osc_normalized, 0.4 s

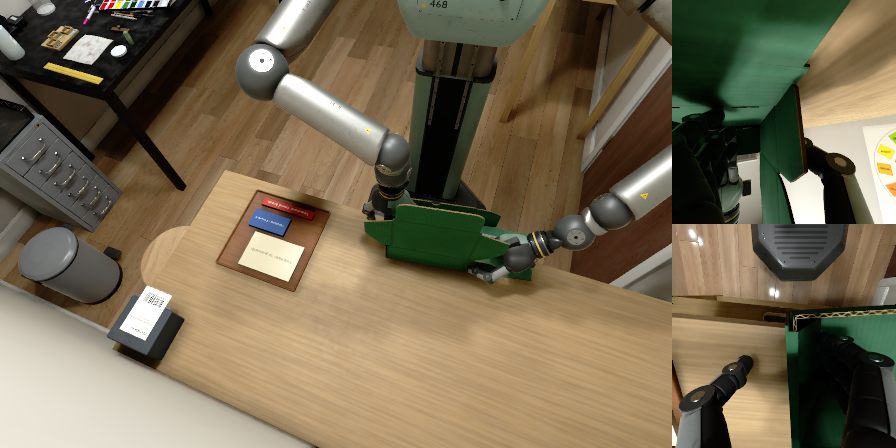R 424 -78 863, -1 -1 -100, -8 100 -1, 72, tips 0 -45 145, 23 45 146, 0 44 146, -23 44 146. L 505 139 862, 34 -77 -54, 94 30 15, 47, tips 0 3 138, 23 -71 140, 0 -62 147, -23 -62 147. Base. Camera 915 12 1774, -43 -22 -88, -29 95 -9

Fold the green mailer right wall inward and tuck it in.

[0.000, 0.000, 0.000, 0.000, 0.000, 0.000, -0.02, 0.000, 0.033, 0.000, 0.000, 0.000, 0.000, 0.000, -0.001, 0.004, 0.000, 0.016, -0.005, 0.000, 0.000, 0.000, 0.000, 0.000, 0.000, 0.28, 0.000, 0.000, 0.000, 0.000, 0.000, 0.000, 0.000, 0.000, 0.000, 0.000, 0.000, 0.000, 0.000, 0.000, 0.000]
